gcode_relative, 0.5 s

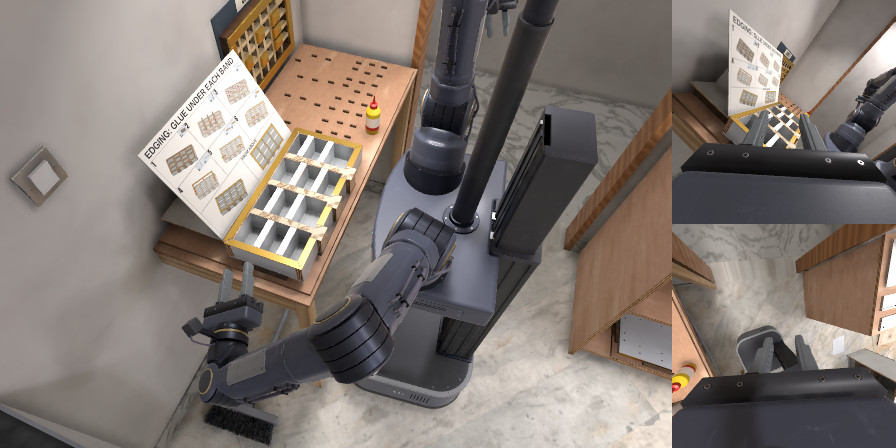R -28 -494 1168, -34 -3 -94, -93 16 33, 31. L 405 334 1074, 28 -96 -1, -83 -25 50, 44. Base. Camera 85 693 1879, 16 -54 -83, -96 -27 -2

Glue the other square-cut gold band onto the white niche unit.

T1 G91 G1 X-0.1 Y0.0 Z0.0
T2 G91 G1 X-14.8 Y10.0 Z7.0 A0.0 B0.0 C1.6 S43.8
